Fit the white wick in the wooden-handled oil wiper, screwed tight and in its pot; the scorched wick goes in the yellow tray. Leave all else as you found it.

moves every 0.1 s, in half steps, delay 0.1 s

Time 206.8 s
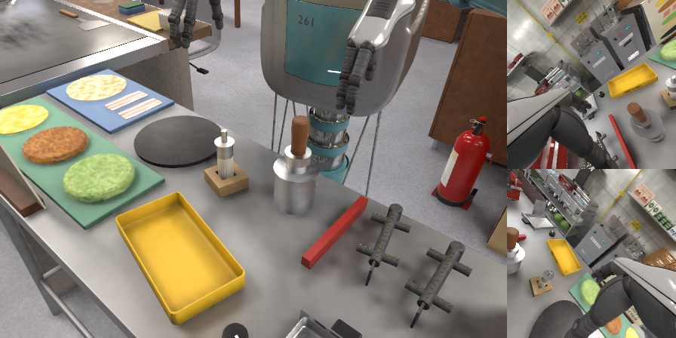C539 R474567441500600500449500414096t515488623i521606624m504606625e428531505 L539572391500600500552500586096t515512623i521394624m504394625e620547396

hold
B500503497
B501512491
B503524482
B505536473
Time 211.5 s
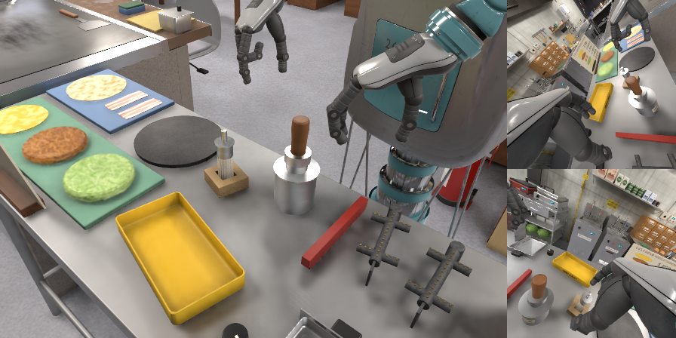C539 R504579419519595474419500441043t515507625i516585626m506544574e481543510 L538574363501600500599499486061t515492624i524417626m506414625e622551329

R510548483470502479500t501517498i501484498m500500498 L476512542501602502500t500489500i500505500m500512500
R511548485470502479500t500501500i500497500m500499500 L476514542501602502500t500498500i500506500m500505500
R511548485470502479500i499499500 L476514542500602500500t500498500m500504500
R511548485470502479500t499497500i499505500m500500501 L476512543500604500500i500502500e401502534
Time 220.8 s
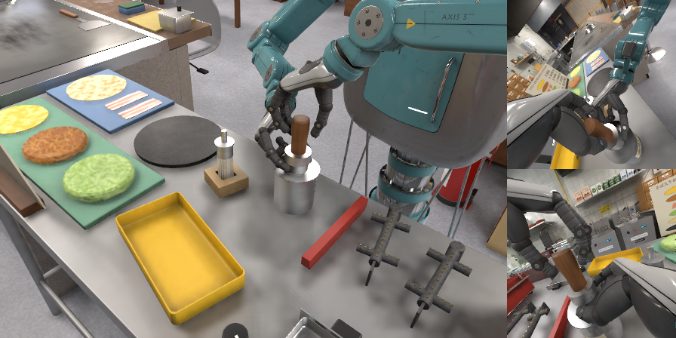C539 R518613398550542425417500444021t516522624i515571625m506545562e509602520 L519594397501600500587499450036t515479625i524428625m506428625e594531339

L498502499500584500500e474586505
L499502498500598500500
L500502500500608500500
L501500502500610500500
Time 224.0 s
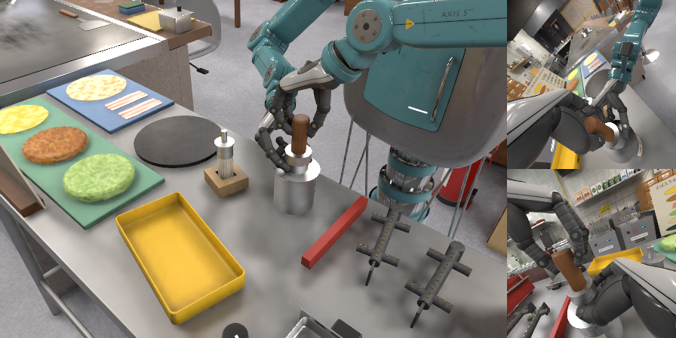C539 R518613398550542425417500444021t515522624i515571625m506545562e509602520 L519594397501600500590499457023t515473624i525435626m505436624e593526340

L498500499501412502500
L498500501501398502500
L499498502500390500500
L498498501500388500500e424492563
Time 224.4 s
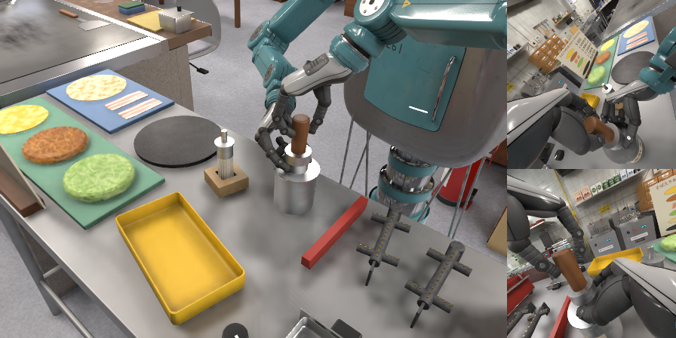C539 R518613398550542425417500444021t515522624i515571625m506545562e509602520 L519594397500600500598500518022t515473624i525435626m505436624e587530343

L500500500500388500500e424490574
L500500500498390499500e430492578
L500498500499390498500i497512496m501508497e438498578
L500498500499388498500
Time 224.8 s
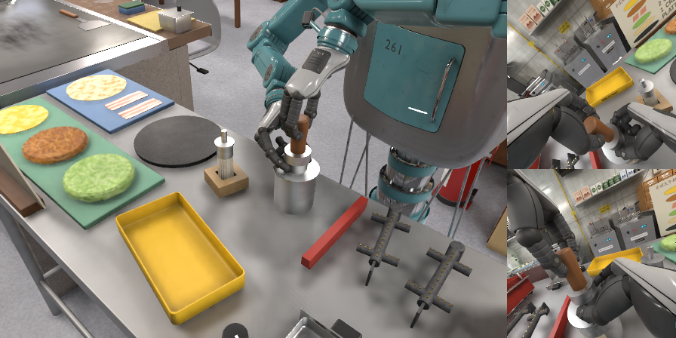C539 R518613398550542425417500444021t515522624i515571625m506545562e509602520 L519594397500600501556499583022t515473624i525435626m505436624e572528357

L501500502499388498500e452536562
L501500502499390498500
L501500502499400498500e472510551
L502500501499414498500t503484496i499510497m500506498e481492544
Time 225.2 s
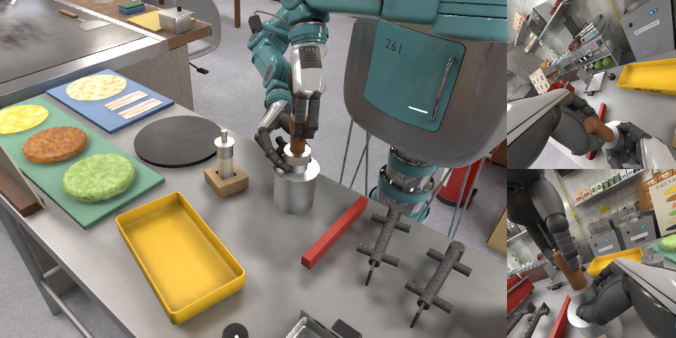C539 R518613398551542425417500444021t516523624i515572625m506545562e509602520 L519593397499600501479499598023t515473624i524435625m506436624e562534370

L501500502499436498500t501494499i499504499m500502499e488486534
L501500502501460498500t500501500i500499500m500499500e497458534
L500500500502490499500t500501500m500499500
L500498500500516500500t501502500i500498500m500499500
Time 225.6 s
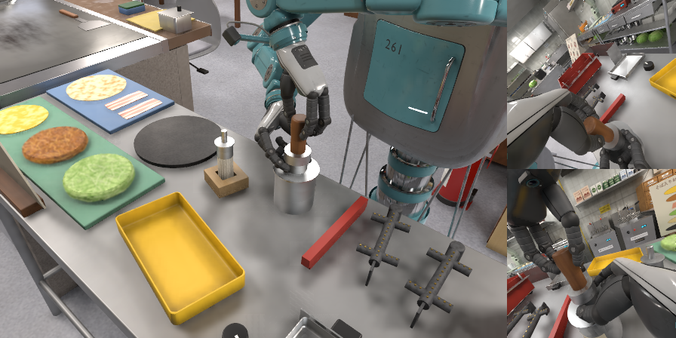C539 R518613398550542425417500444020t515523624i515572625m506545562e509602520 L519594397500600500436500577025t514474624i524434626m506435625e560529378

L502500499501544498500t501502500i500498500m500498500e504518476
L500500500501568498500t501504500i500494500m500495500e508530461
L500500500500588500500m500494500e517528448
L500500500501600502500t500502500m500496500
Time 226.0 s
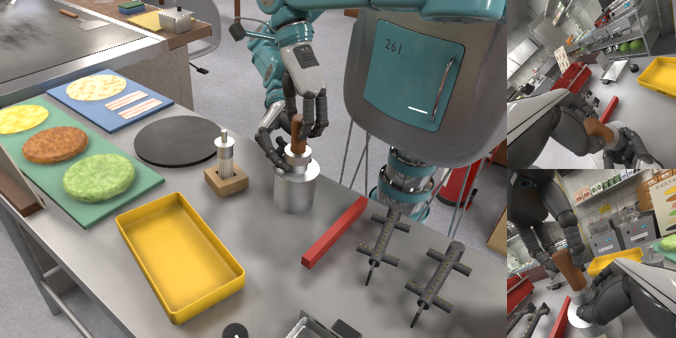C539 R518613398550542425417500444021t515523624i515572625m506545562e509602520 L519593397500600500460500592031t514477624i524431626m506432625e561530374

L500500500500606500500i500499500
L500500500500608500500
L502500499500610500500e555476434
L502500499500610500500
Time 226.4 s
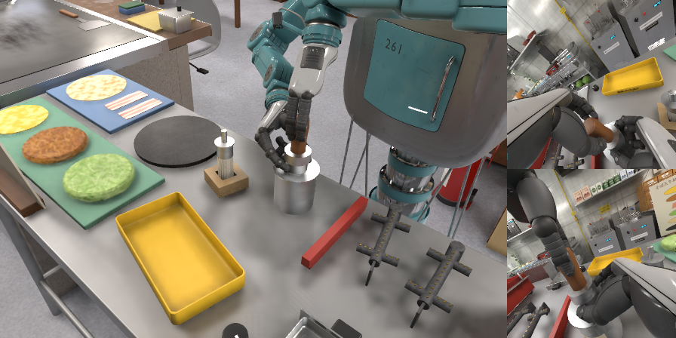C539 R518613398550542425417500444021t515523624i515572625m506545562e509602520 L519593397500600500535500594037t515479624i524427626m506428625e568529362

L500500500500608500500
L500500500502608499500e576504428
L500500500501610498500
L499500498500608500500
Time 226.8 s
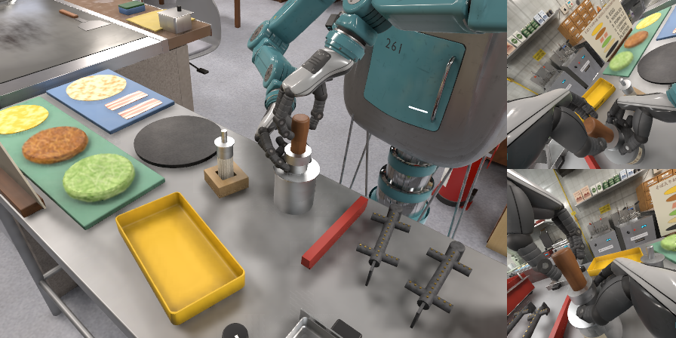C539 R518613398551542425417500444021t515522624i515572625m506545562e509602520 L519593397500600500592500540037t515479624i524427626m506428625e582528348

L499500498502596499500
L499500498502584499500e534506479
L498500499502578499500
L498500499502576499500
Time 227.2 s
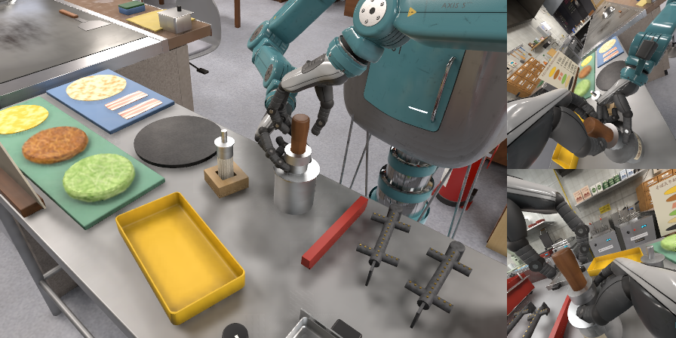C539 R518613398550542425417500444021t515522624i515572625m506545562e509602520 L519593397501600499597499476037t515479624i524427626m506428625e593530340

L498500499502576499500e492554494
L498500499500580500500e481584499
L499502498500594500500
L502500499500606500500
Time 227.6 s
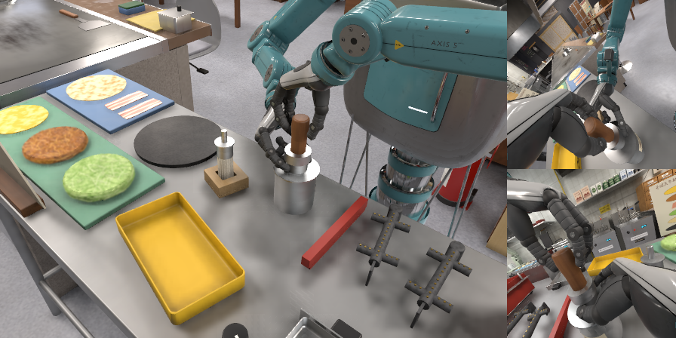C539 R518613398550542425417500444021t515522624i515572625m506545562e509602520 L519593397501600500564499423037t515479624i524427626m506428625e592540338

L501500502500610500500
L499500502500610500500
L500502500498610501500e420494573
L500502500498608501500t501496500i500505500m500503500
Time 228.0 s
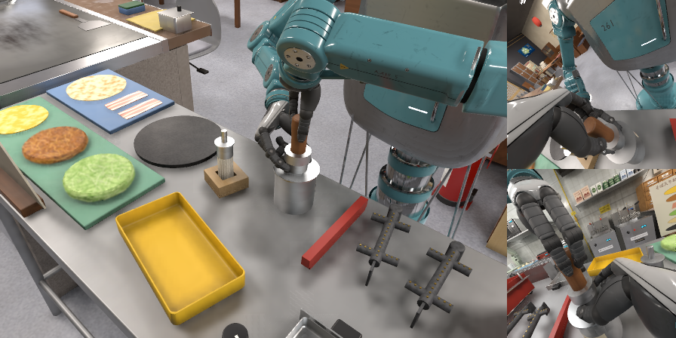C539 R518613398550542425417500444021t515522624i515572625m506545562e509602520 L519593397500600501492501400037t515479624i524427626m506428625e579549348

L500500500496596501500t501495500i500506500m500504500
L500500500496580501500t500495500i500506500m500504500e453486564
L499500498496556499500t500496500i500506500m500504500
L499498498496534499500t500501500i500506500m500504500e480482532
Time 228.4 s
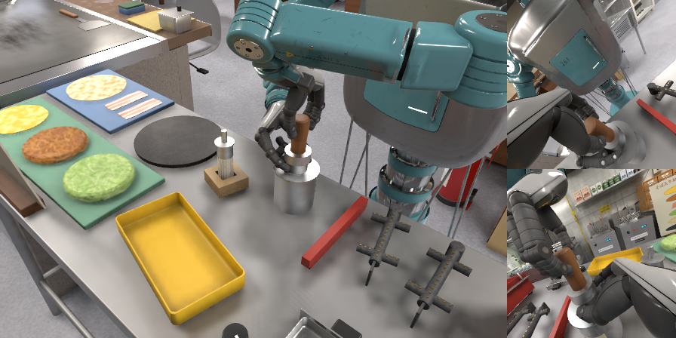C539 R518613398550542425417500444021t515522624i515572625m506545562e509602520 L519593397500600501430501429028t515476624i524433626m506431625e566547362

Li500501500m500504501
L499500498498504501500t500498500i499503499m500499500
Lt501489498i499506498m500502499
Lt501482496i498511497m500506497
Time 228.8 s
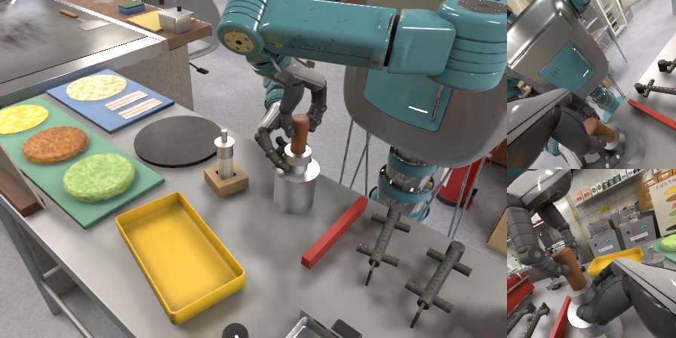C539 R518613398550542425417500444021t515523624i515572625m506545562e509602520 L519593397500600500420500440027t515477625i524435626m506434626e563545366

Lt501481495i498512497m500509497
Li498513496
L500500500498496501500
L500500500498488501500t501486496i499511497m500506498
L500500500500472500500t502485496
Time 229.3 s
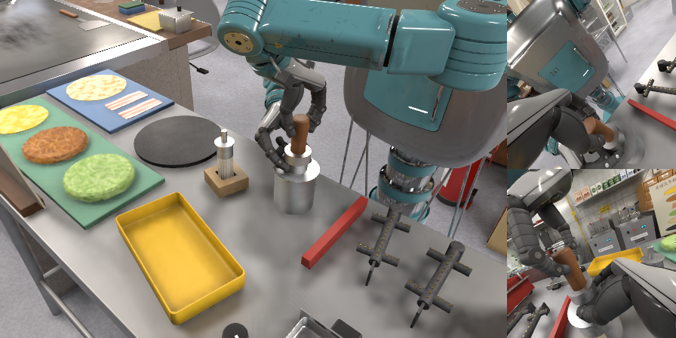C539 R518613398550542425417500444021t515523624i515572625m506545562e509602520 L519593397500600500420500440023t515474624i524436626m506435625e563545366

L499500498500448500500t502484496i498511497m499507498
L499500498500426500500t503485496i497510497e544502439
L499500498501406502500t503483495i497511496m499508497
L499500498501394502500t504480494i497513496
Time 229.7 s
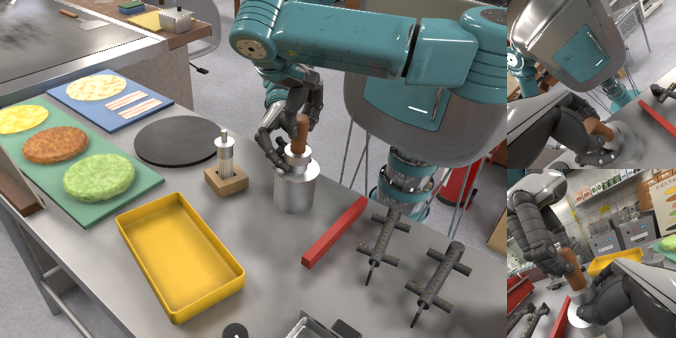C539 R518613398550542425417500444021t515523624i515572625m506545562e509602520 L519593397500600499446499416023t514474624i525436626m506435625e569546358

L499498498502390501500t503479494m500509497e582490425
L499498498502390501500
L500500500502392501500
L500500500502396501500e558438468
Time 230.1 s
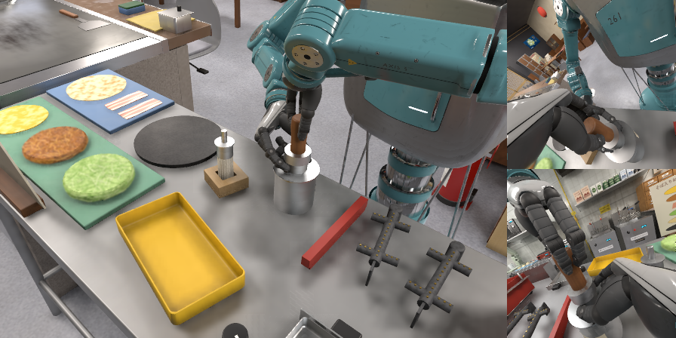C539 R518613398551542425417500444021t515523624i515572625m506545562e509602520 L519593397500600499521499402023t515473624i524436626m506435625e584544343

L500498500502408501500
L500498500500420500500
L500500500500426500500
L502500499500426500500e503482505
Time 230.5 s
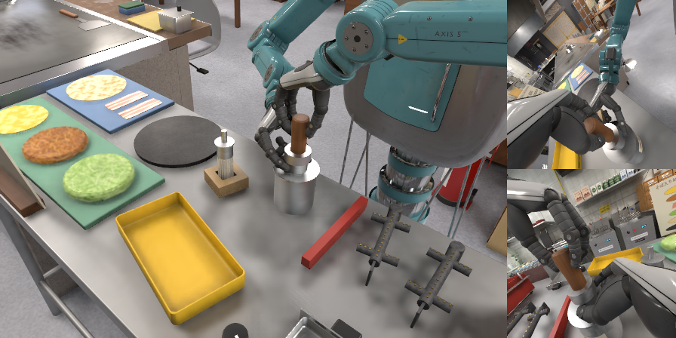C539 R518613398551542425417500444021t515523624i515572625m506545562e509602520 L519593397501600499578499437023t515473624i524436626m506435625e593531339

L502500499502424499500e494514500
L499500498502418501500
L498500501500406500500
L498500501500396500500
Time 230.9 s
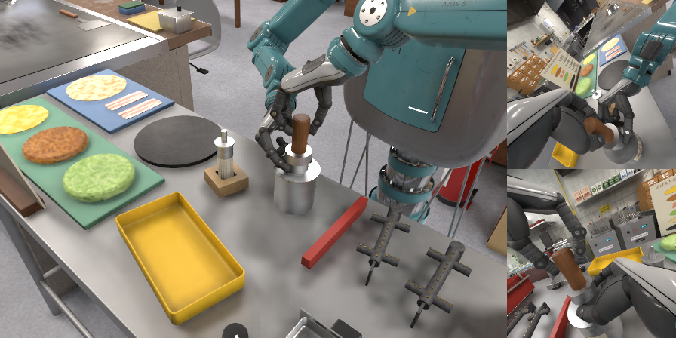C539 R518613398551542425417500444021t515522624i515572625m506545562e509602520 L519593397501600500599499487023t515473624i524436626m506435625e592529340

L498500501500390500500
L498498501500390500500e423490570
L498500501498390501500
L500500500498388501500
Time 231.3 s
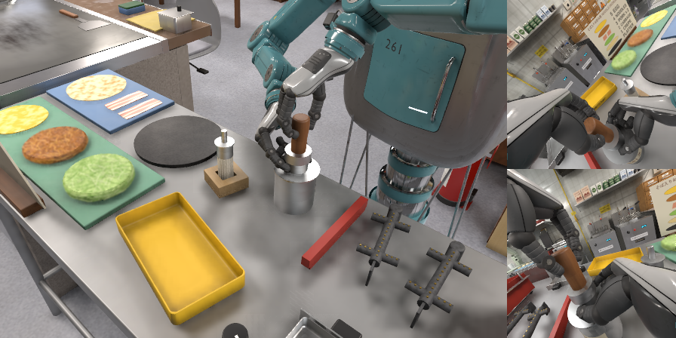C539 R518613398550542425417500444021t515522624i515572625m506545562e509602520 L519593397500600501580499560023t514474624i524436626m506435625e578528351

L501500502499388498500e440496580
L501500502499390498500e450508571
L501498502500390500500
L500500500502392499500
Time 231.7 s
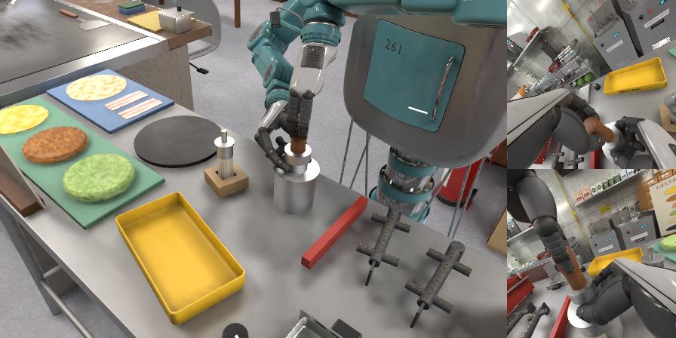C539 R518613398550542425417500444021t515523624i515572625m506545562e509602520 L519593397499600500512500599023t514474624i524436626m506435625e566529366

L500500500499404498500e475514546
L501500502499422498500t503486497i499509498m500505498e485494537
L501500502500446500500t501497499i500502499m500501499e492476531
L500500500500472500500t500501500i500499500m500499500e499456529
